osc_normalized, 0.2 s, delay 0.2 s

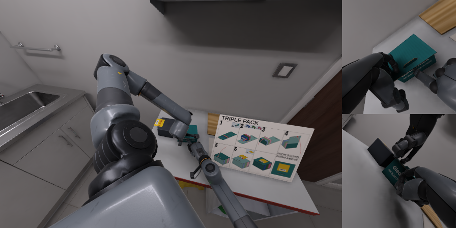R 418 313 15, 27 45 -85, 20 84 51, 0, tips 36 77 95, 30 111 120, 6 40 65, -13 37 59. L 373 389 71, -3 -5 -100, -59 -81 5, 27, tips 17 -16 108, 27 -75 106, 6 -44 75, -13 -40 67. Base. Head 57 43. Camera 93 68 674, 40 62 -68, 84 -55 0

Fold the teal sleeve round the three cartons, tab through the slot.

[0.000, 0.000, 0.000, 0.000, 0.000, 0.000, 1.00, 0.000, 0.000, 0.000, 0.000, 0.000, 0.000, 0.000, 0.000, 0.000, 0.000, 0.000, 0.000, 0.009, 0.011, 0.098, 0.000, 0.000, 0.000, 0.40, 0.000, 0.000, 0.000, 0.000, -0.002, 0.008, 0.000, 0.000, 0.000, 0.000, 0.000, 0.000, 0.000, 0.000, 0.000, 0.000, 0.000]
